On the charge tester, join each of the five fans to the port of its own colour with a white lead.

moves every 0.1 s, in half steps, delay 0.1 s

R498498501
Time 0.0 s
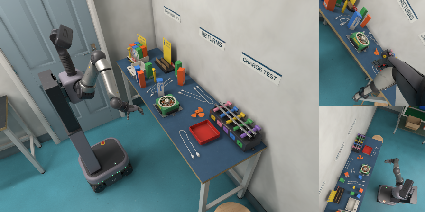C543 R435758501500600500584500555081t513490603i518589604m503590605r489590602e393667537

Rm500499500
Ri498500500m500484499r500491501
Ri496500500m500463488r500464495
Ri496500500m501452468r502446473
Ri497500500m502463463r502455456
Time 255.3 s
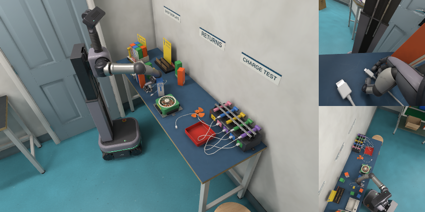C543 R446818631492593464408507539013t514521590i514558591m506536563r492534555e442728594

R498498501
hold
Rt501503499i501495500
Rt501502499i501495500
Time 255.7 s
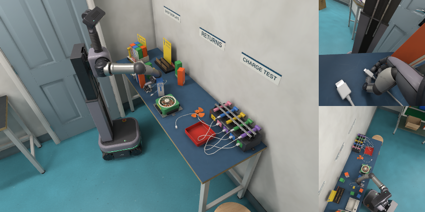C543 R445818631492593464408507539008t514524591i515554592m506536563r492534555e442728594

Rt500499500i500495500
Rt500496500i501495500
Ri501495500
Ri501495500
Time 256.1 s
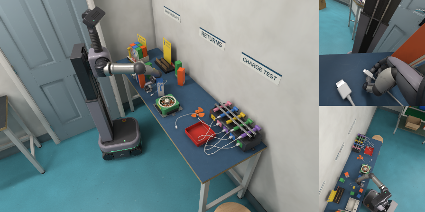C543 R445818631492593464408507539006t514524591i515548592m506536563r492534555e442728594

Ri500495500
Rt500502500i500499499
Rt500505499i500498498m500500498r500500498
Rm500500497
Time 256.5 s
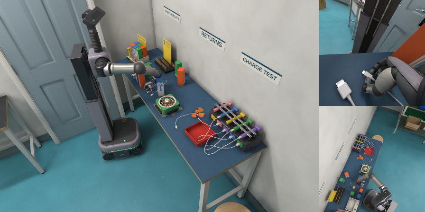C543 R446818631492593464408507539006t514522591i516545592m506536563r492534555e442728594

Rt501505498i501496497r500500497
R493498500501496502500i501495497m500500497
R479498496501486506500t500503499m500500497r500500498
R469498490503478510500r500500498
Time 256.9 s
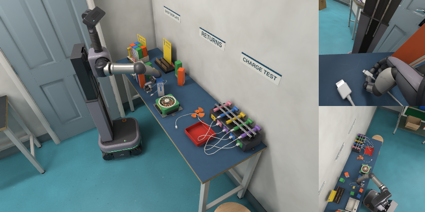C543 R445818631492593464408507538003t515526590i516547592m506537559r492534552e442728594

R461498488504474511500
R466498490503478510500m500500497r500500498
R478498494501486506500
hold
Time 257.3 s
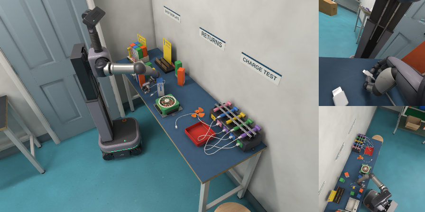C543 R440818629492593465404501526003t515525591i515546592m506537556r492534550e442728593

Rm500501499r500501499
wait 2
R500500500t500501499i501497499
R502500499t501500500i500499500m500499500r500499500
R504500500t500498500i500502500
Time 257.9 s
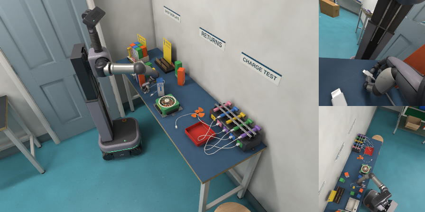C543 R439818629491593465403500525004t515525591i516547592m506538554r492535549e442728594

R506500499t500497500i500503499
R504502500t499495500i499504499
Rt499495500i499508499m500500502r500500502
Rt499499500m500500505r500500504
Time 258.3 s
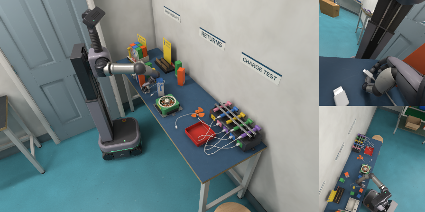C543 R440818629491593465403500525008t515523590i515549592m506537554r492534549e442728594

R498500501t500502500r500500505
Rt500503500i500501500m500500505r500500504
Rt500503500m499500504r500500503
Ri500497499
